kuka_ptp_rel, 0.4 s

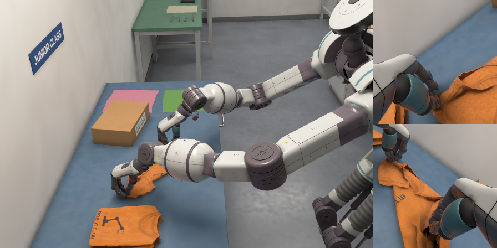R joints 71 26 -43 97 26 -84 40, 822 -91 887, 0 1 -100, 100 5 0, 0, tips 19 49 154, 27 63 155, 6 63 153. L joints 99 28 -87 62 54 -43 39, 993 147 831, 8 -1 -100, -99 15 -8, 0, tips 23 -52 153, 31 -70 154, 6 -61 154. Torso joints 455. Base. Camera 687 1425 1892, 3 -86 -51, -100 -2 -4

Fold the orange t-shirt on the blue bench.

R: PTP_REL {A1 1.08, A2 -0.36, A3 0.24, A4 3.82, A5 -0.04, A6 -2.27, A7 -0.08}
L: PTP_REL {A1 0.00, A2 -0.05, A3 0.00, A4 -0.08, A5 0.02, A6 0.01, A7 -0.04}
L: GRIP(0.1)
